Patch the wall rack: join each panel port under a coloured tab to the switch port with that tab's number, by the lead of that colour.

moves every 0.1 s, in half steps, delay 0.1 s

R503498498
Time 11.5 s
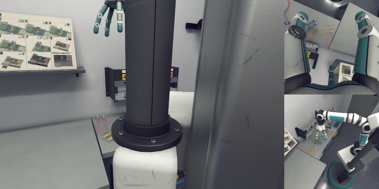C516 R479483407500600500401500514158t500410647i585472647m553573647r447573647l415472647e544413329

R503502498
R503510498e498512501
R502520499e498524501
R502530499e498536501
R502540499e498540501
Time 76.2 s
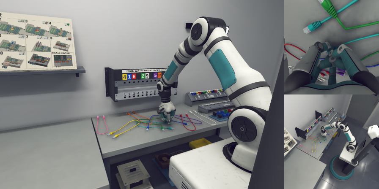C516 R546612470518598500499500600007t500496641i486505614m507511639r493517642l521507589e562484398

R503482501
R499470498
R495462496501500502500
R485454496
R474446498499500503500t500515488
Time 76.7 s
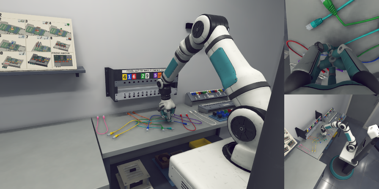C516 R546607470517598500499500600006t500498641i486505614m506512639r491516642l521507589e563481396

R467444498501502504500r504486492
R464444497501502504500
R463444496503500508500
R462442497507498510500
R461442495511496512500
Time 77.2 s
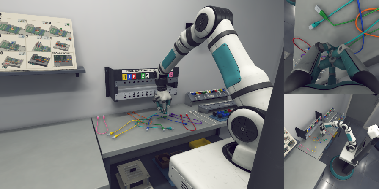C516 R537592470513599501500499600006t500497641i486505614m506511639r491516642l521507589e563477389

R459444496512496514500
R459444496514496517500
R460444498516494520500
R466440496515494519500
R473436496513494515500
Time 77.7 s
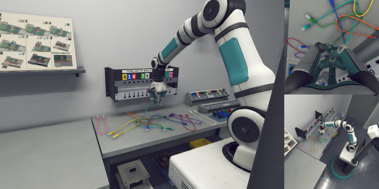C516 R525578470499599513497487599006t500498641i486505614m506512640r491516642l521507589e566470379

R479436495511494512500
R487434495508494509500
R494432494508494504500
R498432494506494501500
R502432492504494502500
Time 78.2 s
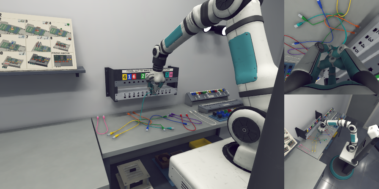C516 R519560469489597523493477597006t500498641i486505614m506512640r491516642l521507589e570466369

R502432492504494502500
R502430492506494501500
R500430493506494501500
R500432493504494502500
R501438494503494501500
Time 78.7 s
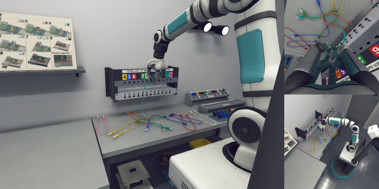C516 R519544467487596526488472595006t500497641i486505614m506511640r491516642l521507589e573463362

R504460495
R503484498
hold
hold
hold
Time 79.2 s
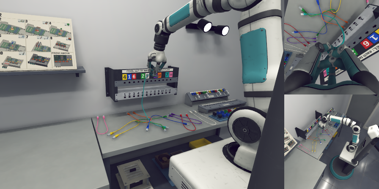C516 R518534466486595527485471594006t500498641i486505614m506512640r491516642l521507589e574463359

R503498498501500502500
hold
hold
hold
hold
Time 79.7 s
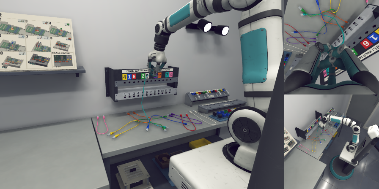C516 R518534466485595527485470594006t500498641i486505614m506512640r491516642l521507589e574463359

hold
R502490499
R500482500503498501500
R500470500504496499500
R497462499506496501500
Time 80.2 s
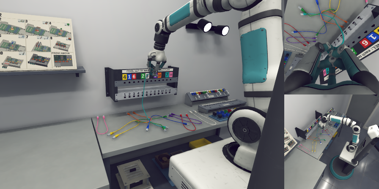C516 R518532466485595528485470594006t500497641i486505614m506511640r491516642l521507589e574462359

R496452501506496501500
R496444501506496501500
R496440501508494502500
R496440501508494502500
R496440501507494503500
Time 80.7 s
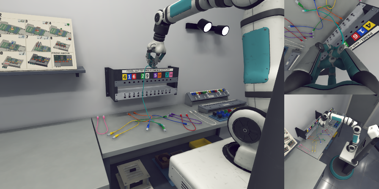C516 R516520467483593533481464592006t500498641i486505614m506512640r491516642l521507589e575462357

R494442502507496503500
R494442502508496502500
R494442502508494502500
R497440502507494503500
R497440502507494503500
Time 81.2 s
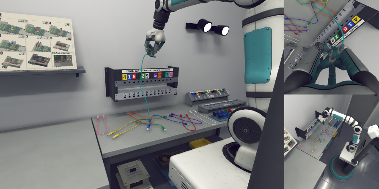C516 R514504468480590538477458588006t500498641i486505614m506512640r491516642l521507589e576462356

R497442502507494503500
R494444502507496503500
R496450501507496503500
R498458501506496501500
R500468500504496502500
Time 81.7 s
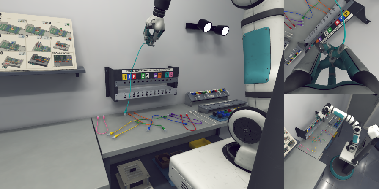C516 R511489469476587542474452584006t500497641i486505614m506511640r491516642l521507589e575462357

R500476500503498501500
hold
hold
hold
hold
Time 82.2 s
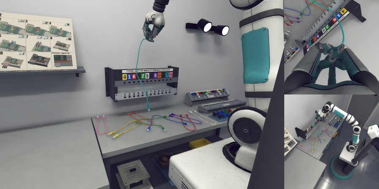C516 R511485469476587544473451583006t500498641i486505614m506512640r491516642l521507589e574462358

hold
hold
R506496498
hold
hold
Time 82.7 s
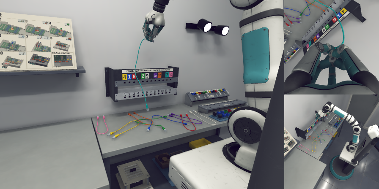C516 R511485469475586544473451583006t500498641i486505614m506512640r491516642l521507589e574462358

hold
hold
hold
hold
hold
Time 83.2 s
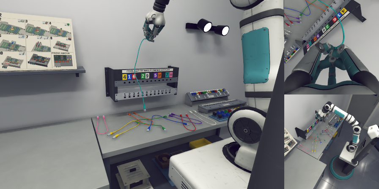C516 R511484469475586544473450583006t500497641i486505614m506511640r491516642l521507589e574462358

hold
hold
hold
hold
hold
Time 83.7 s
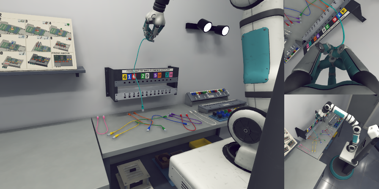C516 R511484469475586544473451583006t500498641i486505614m506512640r491516642l521507589e574462358

hold
hold
hold
hold
hold
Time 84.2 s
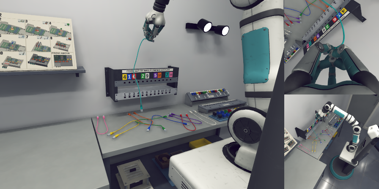C516 R511484469475586544473451583006t500498641i486505614m506512640r491516642l521507589e574462358

hold
hold
hold
hold
hold
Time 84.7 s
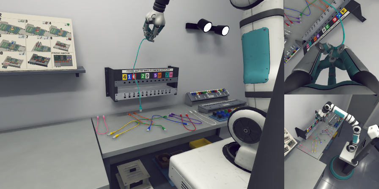C516 R511484469475586544473451583006t500497641i486505614m506511640r491516642l521507589e574462358

hold
hold
hold
hold
hold
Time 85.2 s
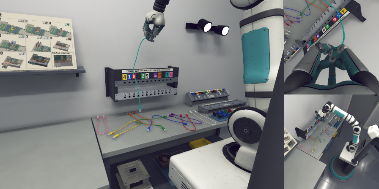C516 R511484469475586544473451583006t500498641i486505614m506512640r491516642l521507589e574462358

hold
hold
hold
hold
hold
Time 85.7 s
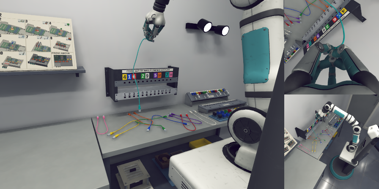C516 R511484469475586544473451583006t500498641i486505614m506512640r491516642l521507589e574462358

hold
R500498493500496500500
R496500483500494500500
R490500475501490497500
R488502467501486497500
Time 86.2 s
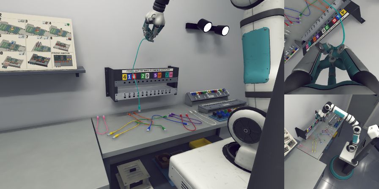C516 R510485468475587543471451582006t500497641i486505614m506511640r491516642l521507589e575462357

R482502459501482497500
R479502451499480496500
R472504444500476493500
R466506436500474493500
R461506428501470494500
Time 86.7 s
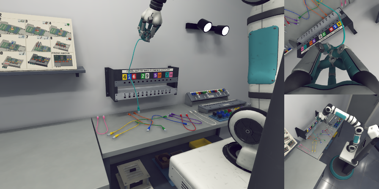C516 R505486458472587540458452577006t500498641i486505614m506512640r491516642l521507589e577461352

R457506423503466493500
R450508416503462491500
R442508411503460491500
R438508412504458492500
R436508413504458492500
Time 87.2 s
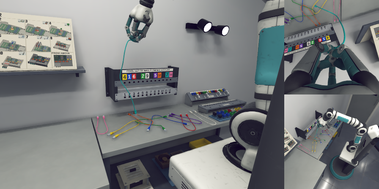C516 R491488435467589532430454555006t500498641i486505614m506512640r491516642l521507589e580461345

R433508415504460492500
R429508417506460494500
R426508420507460496500
R426508422507460496500
R422508425508460497500
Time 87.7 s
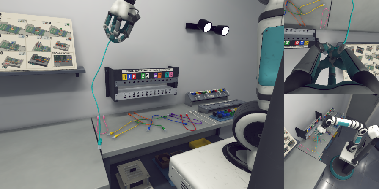C516 R471491412463590524412458523006t500497641i486505614m506512640r491516642l521507589e579461345

R419508427506460498500
R419506427506462498500
R420508428509462499500
R420510428509462499500
R422512432507464500500
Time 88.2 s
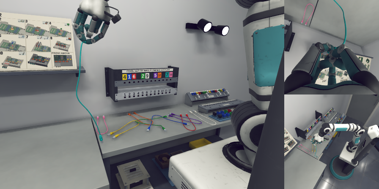C516 R449494392459590517409461487006t500498641i486505614m505512640r491516642l521507589e568462348

R426516437504466499500
R434522441503468498500
R441524448505472497500
R448522455503476498500
R456520460503480498500
